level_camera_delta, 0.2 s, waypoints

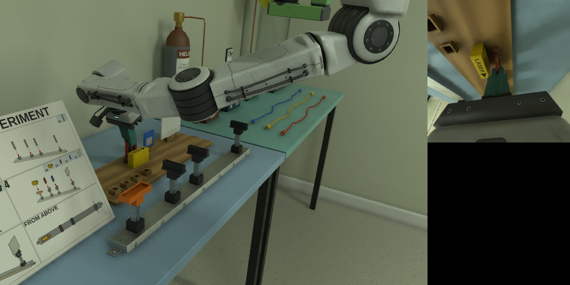R -217 463 1113, 17 93 32, -88 0 47, 3. Base. Camera 541, 3 37 93, 100 -8 0

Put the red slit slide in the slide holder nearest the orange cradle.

R500496500500500500497 B500500500
